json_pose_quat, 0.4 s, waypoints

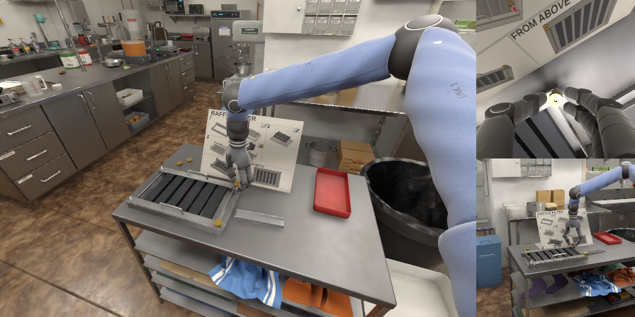R 768 -111 63, -1 1 -100, -87 -49 0, 30, tips 0 -27 176, 15 25 178, -15 26 178. Head -9 35. Camera 144 -18 634, 80 -12 -58, -15 -99 0
{"arm": {"position": [0.768, -0.111, 0.063], "rotation": [0.002, -0.862, 0.507, 0.005], "gripper": 0.030, "thumb": [0.000, -0.027, 0.176], "index": [0.015, 0.025, 0.178], "middle": [-0.015, 0.026, 0.178]}, "head": [-0.154, 0.617]}

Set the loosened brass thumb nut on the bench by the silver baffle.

{"arm": {"position": [0.767, -0.112, 0.062], "rotation": [0.000, -0.614, 0.789, 0.004], "thumb": [0.000, -0.026, 0.176]}}
